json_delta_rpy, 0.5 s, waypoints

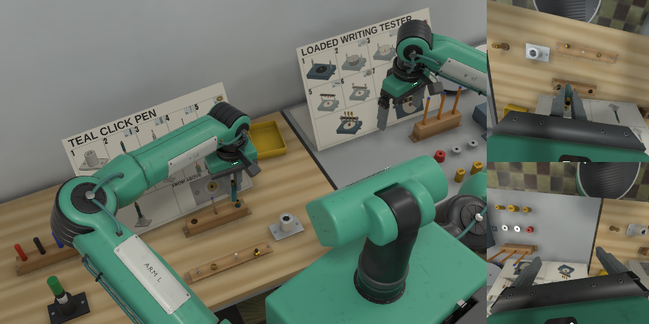R 389 -452 1070, 0 0 -100, 0 100 0, 110. L 519 -44 993, 1 1 -100, 25 97 2, 13. Camera -212 424 2035, 55 -38 -74, -61 -79 -5

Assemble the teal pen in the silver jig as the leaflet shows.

{"right": {"position": {"x": 0.1, "y": 1.0, "z": -0.2}, "rotation": {"roll": -0.1, "pitch": -0.1, "yaw": 0.0}}, "left": {"position": {"x": -79.3, "y": -96.0, "z": -49.8}, "rotation": {"roll": -0.3, "pitch": -0.1, "yaw": 0.0}, "grip": 0.00}}
